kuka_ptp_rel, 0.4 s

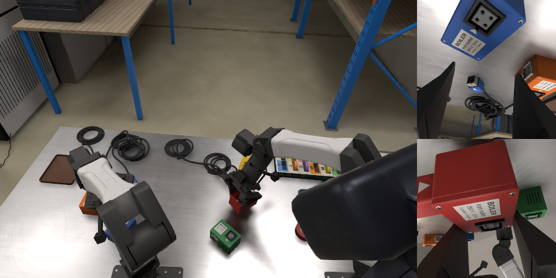R joints 47 24 90 57 54 -79, 286 37 62, -35 48 -81, -79 -62 -2, 55. L joints -42 -23 134 53 72 -41, 229 418 74, 41 -5 -91, 3 100 -4, 75. Camera -239 135 817, 73 1 -68, 2 -100 2

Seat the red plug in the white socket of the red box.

R: PTP_REL {A1 0.64, A2 0.96, A3 2.00, A4 5.60, A5 2.49, A6 -11.37}
R: GRIP(44.9)
L: PTP_REL {A1 -2.04, A2 -2.26, A3 -0.08, A4 12.64, A5 6.29, A6 -22.81}
